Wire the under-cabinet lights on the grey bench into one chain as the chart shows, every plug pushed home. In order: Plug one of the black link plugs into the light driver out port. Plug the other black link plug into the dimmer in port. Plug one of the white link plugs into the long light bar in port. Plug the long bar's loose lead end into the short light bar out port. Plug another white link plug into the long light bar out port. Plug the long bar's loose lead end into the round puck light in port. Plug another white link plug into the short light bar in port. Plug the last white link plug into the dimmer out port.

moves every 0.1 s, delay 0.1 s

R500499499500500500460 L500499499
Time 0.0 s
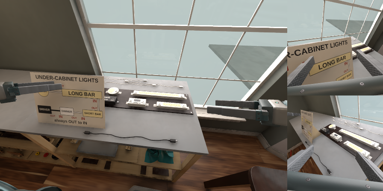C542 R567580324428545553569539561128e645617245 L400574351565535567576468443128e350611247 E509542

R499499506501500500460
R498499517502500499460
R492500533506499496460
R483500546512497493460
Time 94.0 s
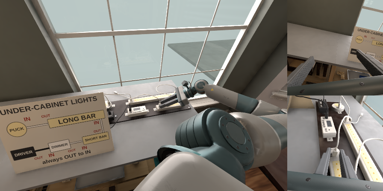C541 R526630378420560506507500600026e633585308 L345574208476535591588468535128e407612111 E450541

R511488499
R516479499501500500500
R515462499503498499500e504491493
R509449500507495498500
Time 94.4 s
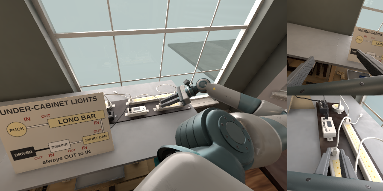C541 R530626378420560506507500600026e634583305 L345574208476535591588468535128e407612111 E450541

R495442504516490494500
R482443509523484491500
R469450513529480488500e491479544
R462459516531478486500e484479555
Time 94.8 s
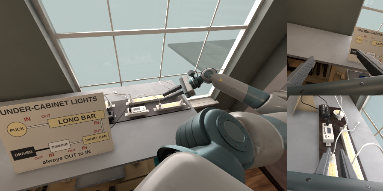C541 R529611379422563507499487599026e634578309 L345574208476535591588468535128e407612111 E450541

R456468518532476484500
R454475520532475483500
R452481521531474483500
R451487521530473483500
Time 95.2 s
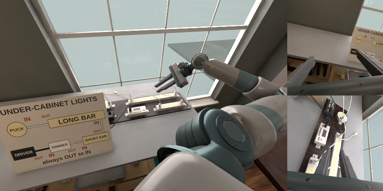C541 R517600384431572511470458586026e629571327 L345574208476535591588468535128e408612111 E450541

R450491522529472483500
R450496522528472483500
R451500522527471483500
R452504522526470483500
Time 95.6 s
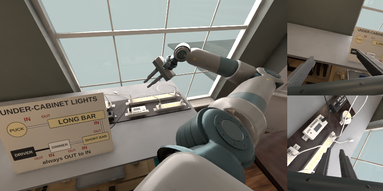C541 R500597392443580517436443551026e613560352 L345575208476535590588468535128e408612111 E450541

R454507522525468483500
R455509522524468484500
R456512521524467484500
R457515521524466485500
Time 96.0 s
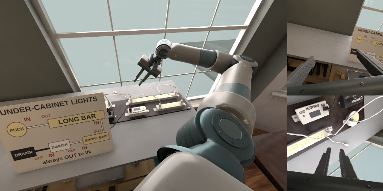C541 R487599398450584521417447516026e601555363 L345575208476535590588468535128e408612111 E450541

R459518520524465486500
R460520520523465487500e457492524
R462522520523465488500e461493521
R463523520523464489500
